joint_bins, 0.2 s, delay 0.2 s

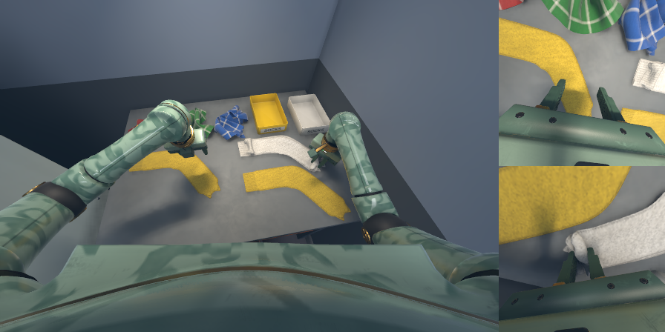R joints 25 16 -11 91 69 -133 -73, 465 -271 815, 2 1 -100, 72 69 2, 21. L joints 43 36 -51 114 83 -126 109, 452 188 906, 25 5 -97, 18 -98 0, 60. Torso joints 364. Base. Head 0 60. Camera 123 0 1384, 50 0 -87, 0 -100 0

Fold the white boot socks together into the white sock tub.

129 127 127 127 127 129 128 18 128 128 128 128 128 128 128 139 128 128 128 128 128 128
